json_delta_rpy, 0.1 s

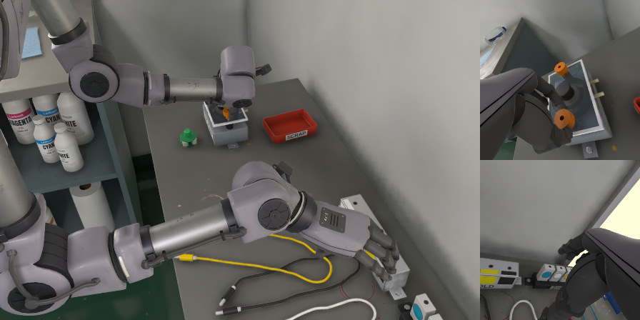R 494 -219 184, 30 -2 -95, 84 -47 27, 96, tips 15 -12 123, 26 105 124, 5 106 125, -16 106 122, -40 102 103. L 409 362 101, 2 0 -100, 29 -96 1, 12, tips 15 -28 123, 22 -65 125, 5 -45 63, -12 -43 56, -28 -39 52. Base. Camera 207 -662 838, 16 73 -66, 97 -26 -5

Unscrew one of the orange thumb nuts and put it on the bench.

{"left": {"position": {"x": 0.4, "y": -0.5, "z": 0.9}, "rotation": {"roll": -0.1, "pitch": -0.2, "yaw": 10.9}, "grip": 0.00}}
